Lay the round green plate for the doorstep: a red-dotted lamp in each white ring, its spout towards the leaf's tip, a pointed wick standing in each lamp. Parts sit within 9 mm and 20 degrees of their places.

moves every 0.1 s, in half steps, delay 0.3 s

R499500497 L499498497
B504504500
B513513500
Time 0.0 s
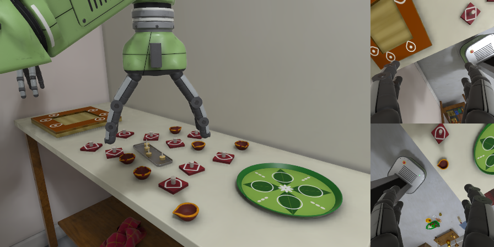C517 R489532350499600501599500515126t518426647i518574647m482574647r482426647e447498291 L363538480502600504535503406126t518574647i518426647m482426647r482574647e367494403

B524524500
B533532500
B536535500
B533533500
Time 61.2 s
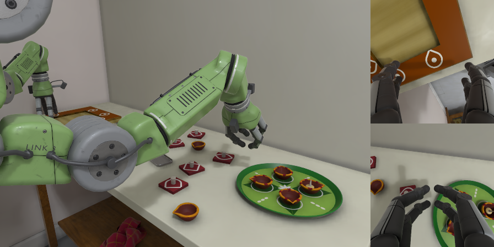C517 R541564421533579551585499447008t518488646i518512647m482512646r482488646e465537340 L358571506502600504535503406126t518574647i518426647m482426647r482574647e362528429

R393498525501480503500
R391500520499480502500
R391500517500478500500
R392502515499478502500
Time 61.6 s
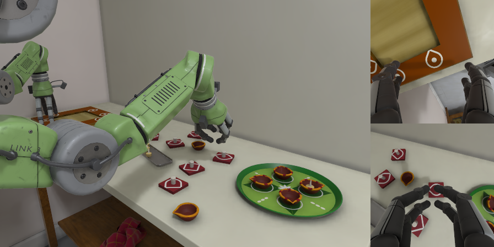C517 R519564430524579556592499461008t518488646i518512647m482511646r482488646e458538337 L358571506502600504535503406126t518574647i518426647m482426647r482574647e362528429

R392502515501478503500
R394506517501480503500
R398510517501480503500
R413516517500482500500
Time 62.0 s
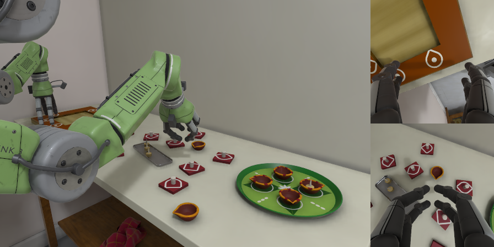C517 R495564435516580558597499475008t518488646i518512647m482511646r482488646e452538333 L358571506502600504535503406126t518574647i518426647m482426647r482574647e362528429

R436522511500486500500
R462520506501490503500
R484510502
hold
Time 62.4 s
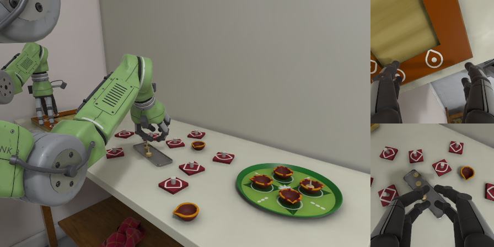C517 R474567439508580559599499489008t518488646i518512647m482511646r482488646e449539330 L358571506502600504535503406126t518574647i518426647m482426647r482574647e362527429

R501500498500500500500
hold
hold
hold
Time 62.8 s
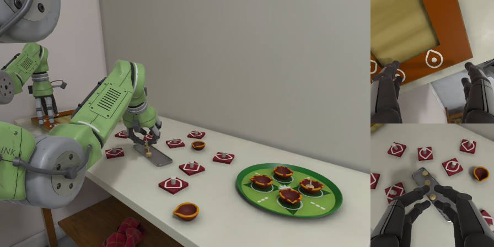C517 R469569440504580560600500493008t518488646i518512647m482511646r482488646e449540330 L358571506502600504535503406126t518574647i518426647m482426647r482574647e362528429

hold
hold
R501498496
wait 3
R502514511t500495500i500505500m500506500r500495500
R504528524
R504538524
R501538513i500502500m500502500
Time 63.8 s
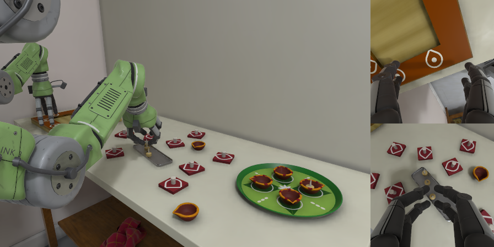C517 R469570440505580560600500493008t518488646i518512647m482512646r482488646e449540330 L358571506502600504535503406126t518574647i518426647m482426647r482574647e362528429

R501526503
R501508498
hold
hold
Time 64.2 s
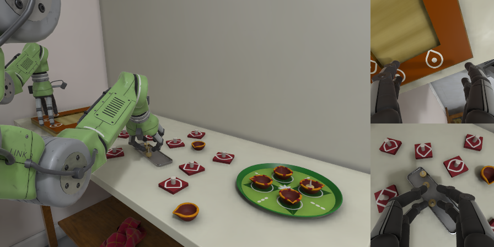C517 R469578445504580559600500493017t518483646i518516647m482517646r482484646e450542333 L358571506502600504535503406126t518574647i518426647m482426647r482574647e362528429

hold
Rt500504500i500495500m500496500r500505500
hold
Rt500504500i500495500m500496500r500505500
Rt500504500i500495500m500496500r500505500
